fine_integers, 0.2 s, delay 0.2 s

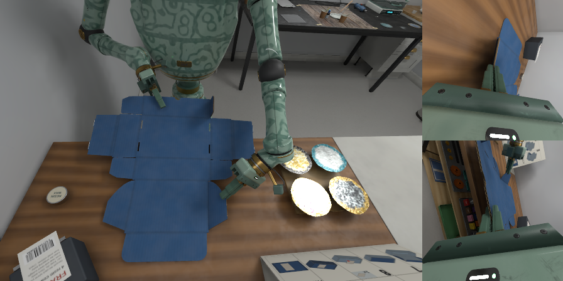R 321 -68 911, 75 51 -43, 49 2 87, 3. L 636 159 853, 42 -65 -63, 10 -65 75, 2. Base. Camera 854 72 1395, -61 7 -79, 0 100 8
32104,-6850,91145,13752,19424,14045,252,63551,15945,85285,22602,3482,4492,196,0,0,0

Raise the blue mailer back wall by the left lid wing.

32367,-6943,87307,14974,20315,13330,0,62772,16220,86027,21818,2133,6301,28,11,5,3
